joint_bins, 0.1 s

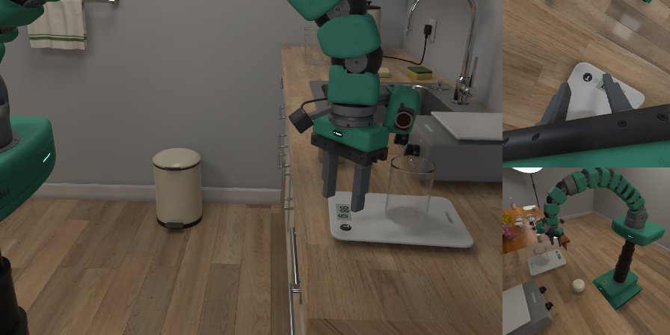R joints 22 19 -9 12 10 24 -49, 691 -113 79, 0 0 -100, -63 77 0, 49. Torso joints 400. Camera 572 -812 417, -3 92 -39, 100 4 1

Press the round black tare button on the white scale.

129 125 130 130 128 129 124 194 128
